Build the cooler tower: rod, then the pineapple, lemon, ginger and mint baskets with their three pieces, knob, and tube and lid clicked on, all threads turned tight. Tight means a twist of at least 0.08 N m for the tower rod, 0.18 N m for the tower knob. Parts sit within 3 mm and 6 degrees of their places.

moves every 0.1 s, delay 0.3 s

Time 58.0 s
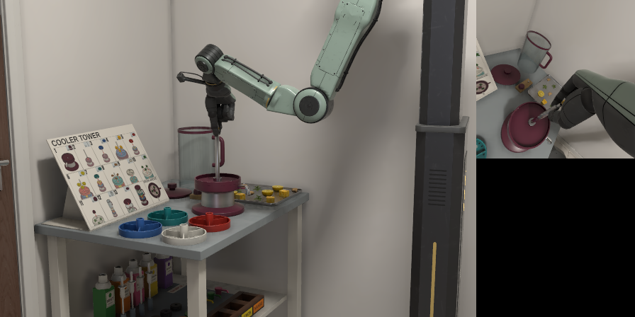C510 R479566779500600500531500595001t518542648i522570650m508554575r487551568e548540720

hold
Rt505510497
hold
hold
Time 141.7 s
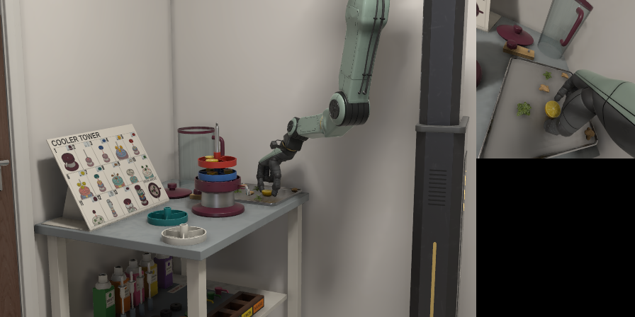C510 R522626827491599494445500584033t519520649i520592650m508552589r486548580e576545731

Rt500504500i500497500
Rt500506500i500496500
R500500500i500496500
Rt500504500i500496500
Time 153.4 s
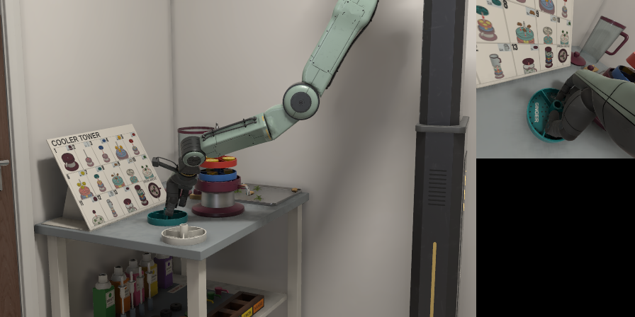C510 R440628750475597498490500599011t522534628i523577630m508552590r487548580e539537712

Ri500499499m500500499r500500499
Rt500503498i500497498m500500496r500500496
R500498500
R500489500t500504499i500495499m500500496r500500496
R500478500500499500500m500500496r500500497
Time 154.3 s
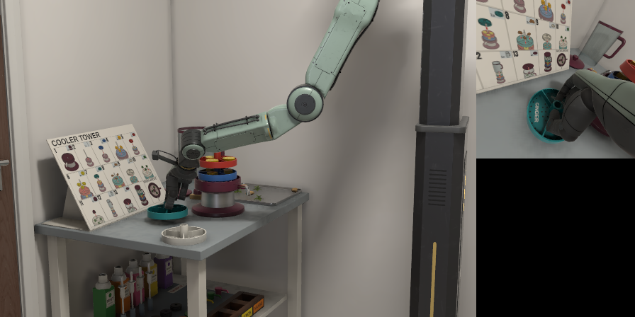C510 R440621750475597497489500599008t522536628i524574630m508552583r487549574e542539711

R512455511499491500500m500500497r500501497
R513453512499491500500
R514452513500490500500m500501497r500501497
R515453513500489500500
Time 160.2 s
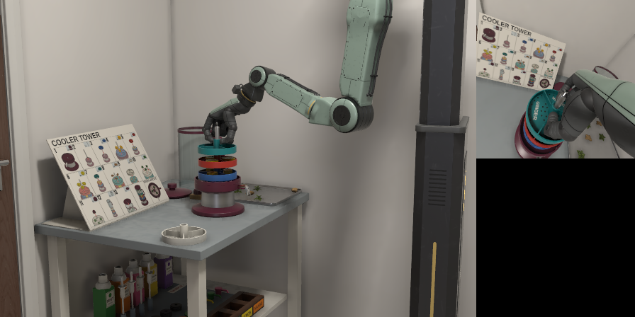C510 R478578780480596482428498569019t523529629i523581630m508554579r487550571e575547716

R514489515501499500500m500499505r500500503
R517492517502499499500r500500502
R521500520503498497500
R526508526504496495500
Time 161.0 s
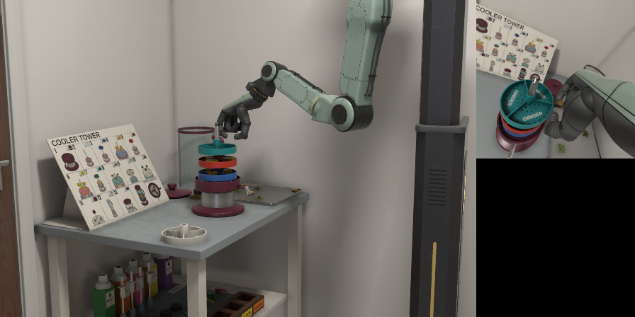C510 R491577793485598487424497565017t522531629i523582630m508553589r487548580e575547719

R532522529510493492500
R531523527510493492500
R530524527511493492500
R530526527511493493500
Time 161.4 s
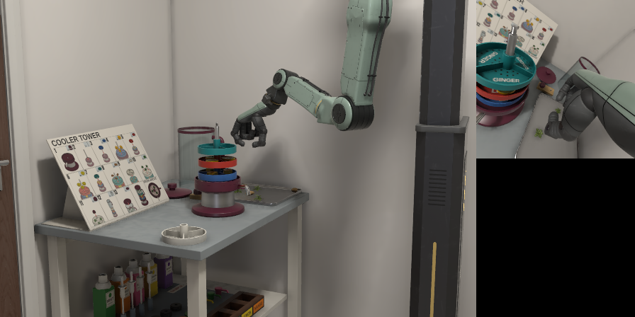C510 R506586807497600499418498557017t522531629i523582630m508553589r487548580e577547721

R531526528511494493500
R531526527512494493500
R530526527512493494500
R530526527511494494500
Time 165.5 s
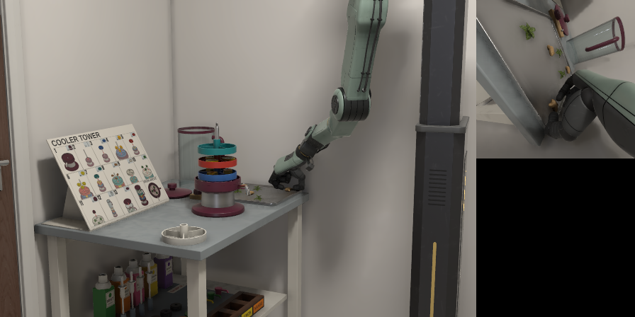C510 R542631847515588544405500532017t522531629i523582630m508553589r487548580e579543739

Rt500503500i501497500
Rt500505500i501495500
hold
Ri500495500
Ri500495500
Rt500501500i500495500
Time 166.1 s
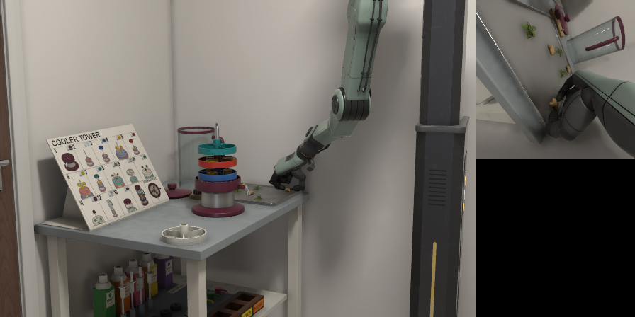C510 R543631847515588544405500532014t522533629i523579630m508553589r487548580e579543739

Rt500502500i501495500
Rt500503500i501495500
Rt500500499i500499499
Rt500501498i500498498m500500498r500501498
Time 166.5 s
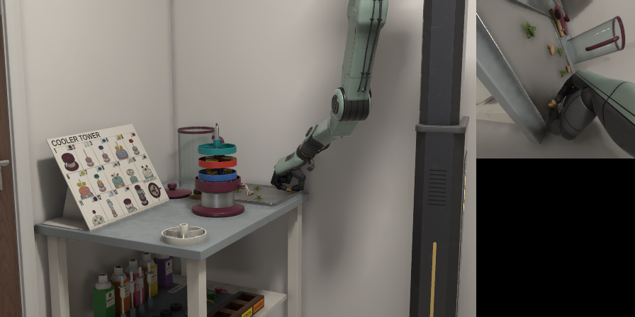C510 R542631847515588544405500532008t522536629i524574631m508553589r487548580e579543739

Rm500499496r500500496
Rt500503499
R500495500i500497499m500500496r500500496
R500487500m500500497
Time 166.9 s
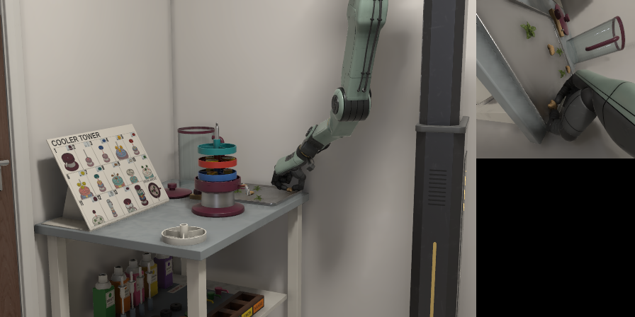C510 R542631847515588544405500532007t522536628i524572630m508553589r486548579e579543739

R497480496m500500497r500501497
R493476489m500501497r500501498
R489473480
R485469473
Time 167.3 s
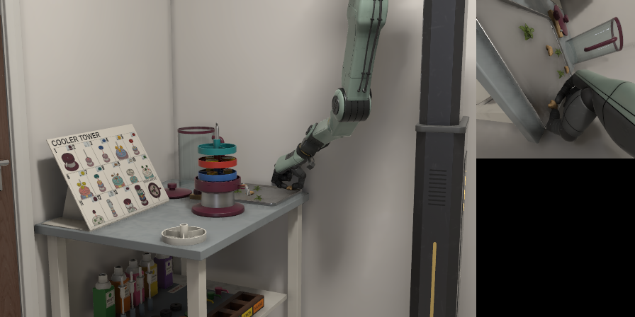C510 R542629847515588544405500532006t522537628i524572631m508552584r486549574e579543738

R482466469500501500500
R480465466
R479466465
R479466465500501501500
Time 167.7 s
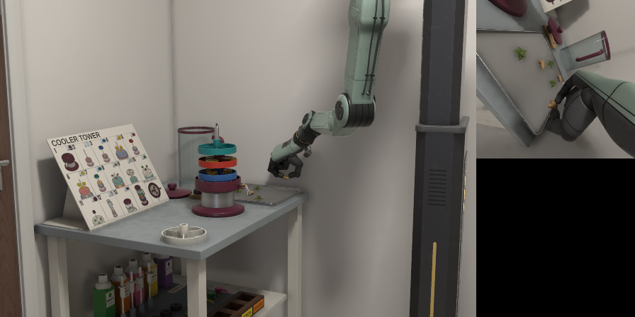C510 R538616839515588544405500532006t522537628i524572631m508553581r486550572e580546726

R479467465
R478467464
R477467464
R477469464500501500500
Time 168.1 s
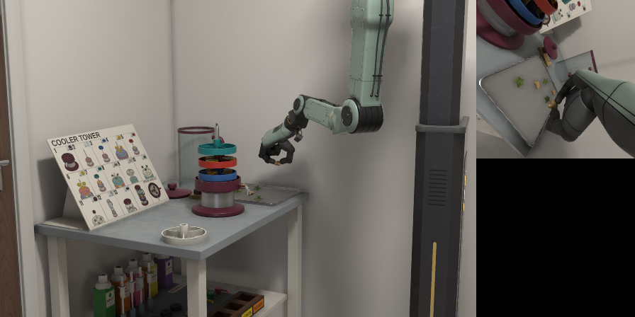C510 R529601823516588545406500534006t522537628i524572631m508553581r486550572e583548712

R477470463
R477470462
R476471462499501501500
R474473462
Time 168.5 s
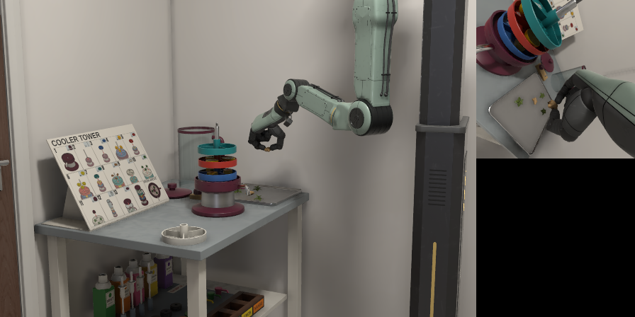C510 R520586807516588545406499535006t522537628i524572631m508553581r486550572e587548704

R472475462
R469478462
R465482465499500500500
R459488468499501500500
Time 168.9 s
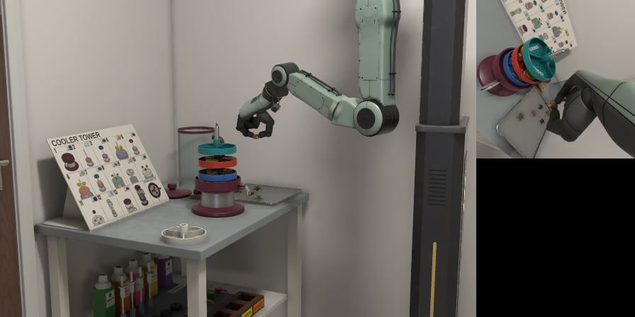C510 R509573790516588545407498536006t522537628i524572631m508553581r486550572e590548702

R455498475
R452509485
R456517494
R466520501500500501500
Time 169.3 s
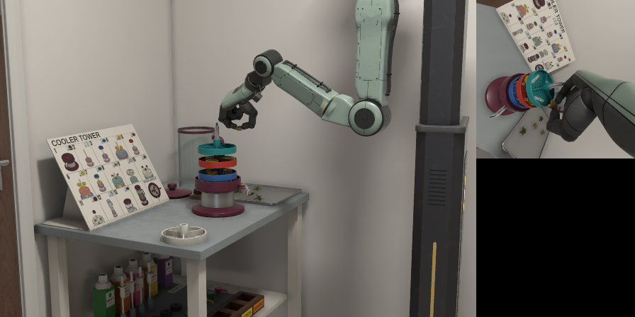C510 R494564774517588544407499537006t522537628i524572631m508553581r486550572e584548707

R479517504
R492510502
hold
R501501500
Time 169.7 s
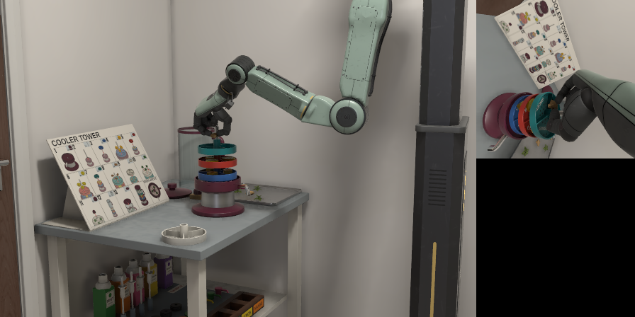C510 R476571770517588544408499538006t522537628i524572631m508553581r486550572e572547711

hold
hold
Rt501501500
R501502502
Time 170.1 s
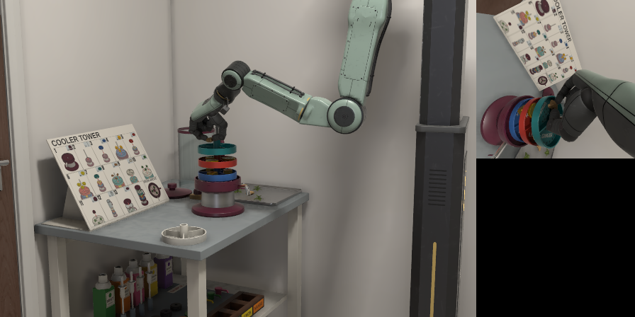C510 R474573770517588544407498538006t522537628i524572631m508553581r486550572e571547711

R503507507
R503512508
R502515506
R501512504
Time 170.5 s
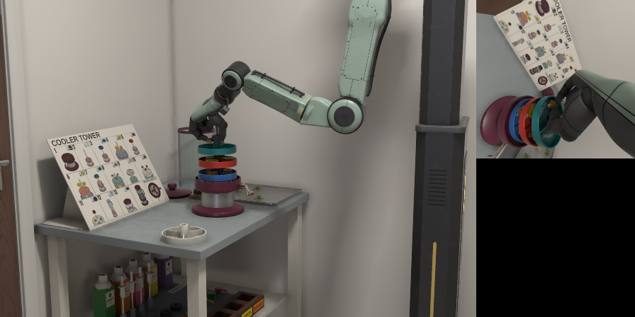C510 R474574771516588544407498538006t523537628i524572631m508553581r486550572e572547711

R501507501
hold
hold
R500500500
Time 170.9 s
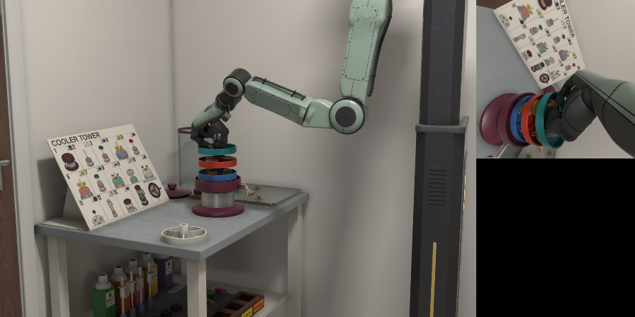C510 R475579773516588544407498538006t523537629i524572631m508553581r486550572e573547711

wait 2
Rt500501500i500498499
Rt500501500i500499500
Rt500499500i500501500
hold
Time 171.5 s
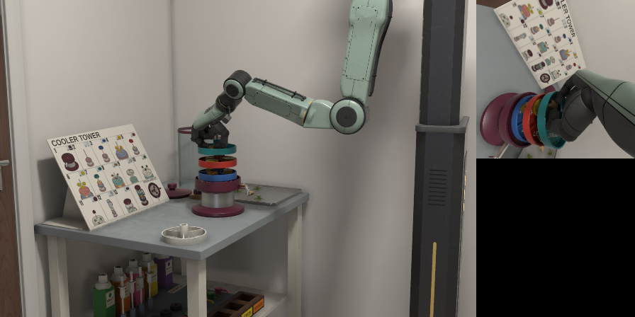C510 R475580773516588544407498538006t523537629i524572631m508553581r486550572e573548711

Rt500498500i500502500
Rt500498500i500503500m500500501r500500501
Ri499505500m500499505r500499504
Rt499500500m500499506r500499505
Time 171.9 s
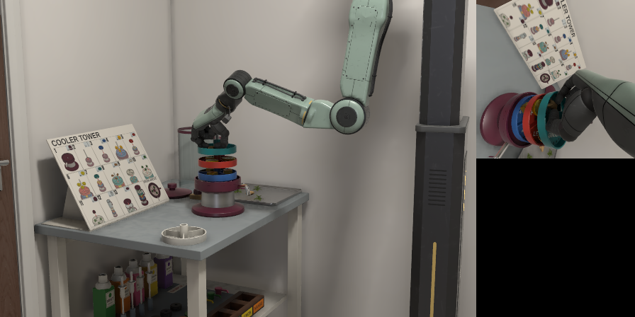C510 R475580773516588544407498538007t523536629i524572631m508553581r486550572e573548711

Rm500500506r500499505
hold
R500495500m500500502r500500502
R500484500
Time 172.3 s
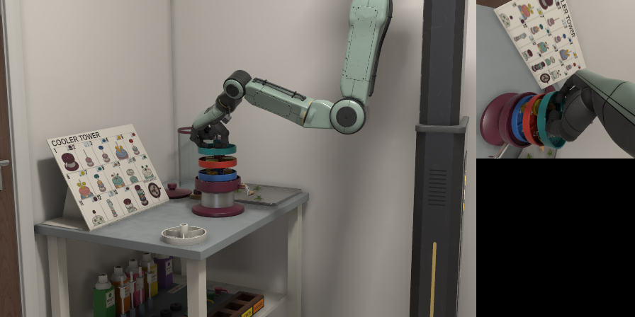C510 R475580773516588544407498538011t523534629i523577631m508552585r486549576e573548711

R501472501499500500500m500500501r500500501
R502462504497501501500
R506460511496501501500
R513466522495501501500
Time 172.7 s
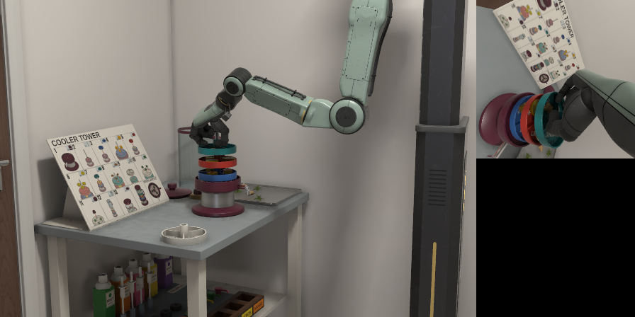C510 R475577773516588544407498538011t522535629i523578631m508552589r486548579e573547711

R518481532495502502500
R520503539494502502500
R520521541494502502500
R518530539494502503500
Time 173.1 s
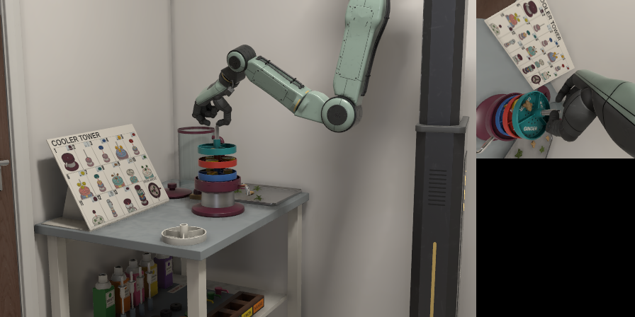C510 R478561778515591539408498539011t522535629i523578631m508552589r486548580e568546715

R517534536493502503500
R517536535493502503500
R517538534494502504500
R517539532494502504500
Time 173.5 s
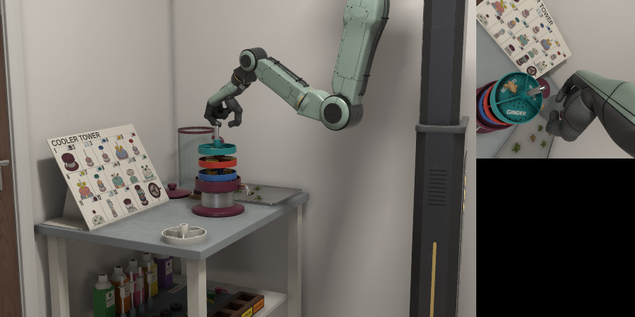C510 R486568796513595529409499541011t522535629i523578631m508553589r486548580e569546720

R518539532494502503500
R518539532494502503500
R517540531494502504500
R517540531494502504500
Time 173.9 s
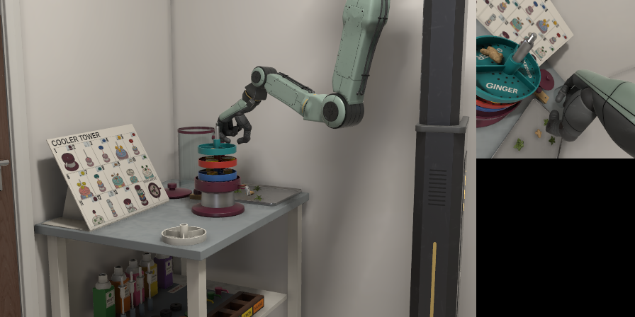C510 R493584810508598518410500544011t522535629i523578631m508553589r486548580e570545725

R517539529495501503500
R516536526496501502500
R514534523497501502500
R511531519497501502500
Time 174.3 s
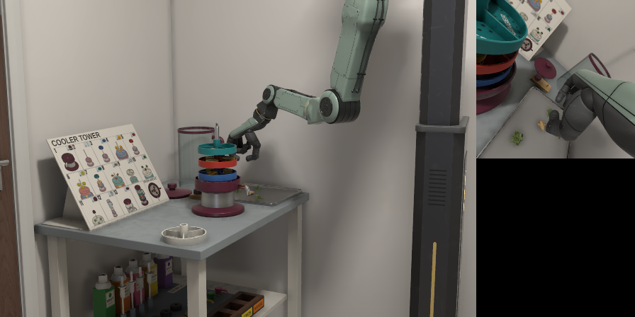C510 R501602824504600507412500547011t522535629i523578631m508553589r486548580e569543735

R509526515498501501500
R505515508
R501506502
hold
